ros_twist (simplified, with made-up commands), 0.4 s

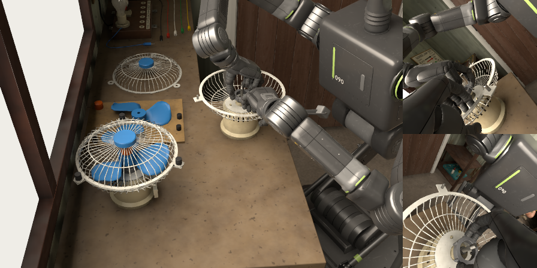R 384 -129 949, 0 0 -100, -100 9 0, 41, tips 15 18 124, 23 74 125, 7 75 125, -10 43 56, -22 42 51. L 394 -22 944, -6 -43 -90, 31 85 -43, 25, tips 15 -27 125, 21 -67 125, 4 -67 125, -12 -68 121, -27 -69 109. Base. Camera 997 760 1698, -37 -67 -64, -87 48 -1

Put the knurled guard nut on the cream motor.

right_twist: {linear: {x: 0.001, y: -0.004, z: -0.008}, angular: {x: 0.00, y: 0.00, z: 0.00}}
right_gripper: {position: 0.026}
right_thumb: {thumb_x: 0.000, thumb_y: 0.000, thumb_z: 0.000}
right_index: {index_x: 0.000, index_y: 0.000, index_z: 0.000}
right_middle: {middle_x: 0.000, middle_y: 0.000, middle_z: 0.000}
right_ring: {ring_x: 0.000, ring_y: 0.000, ring_z: 0.000}
right_little: {little_x: 0.000, little_y: 0.000, little_z: 0.000}
left_twist: {linear: {x: 0.000, y: 0.000, z: 0.000}, angular: {x: 0.00, y: 0.00, z: 0.00}}
left_gripper: {position: 0.025}
left_thumb: {thumb_x: 0.000, thumb_y: 0.000, thumb_z: 0.000}
left_index: {index_x: 0.000, index_y: 0.000, index_z: 0.000}
left_middle: {middle_x: 0.000, middle_y: 0.000, middle_z: 0.000}
left_ring: {ring_x: 0.000, ring_y: 0.000, ring_z: 0.000}
left_little: {little_x: 0.000, little_y: 0.000, little_z: 0.000}
cmd_vel: {linear: {x: 0.000, y: 0.000}, angular: {z: 0.000}}
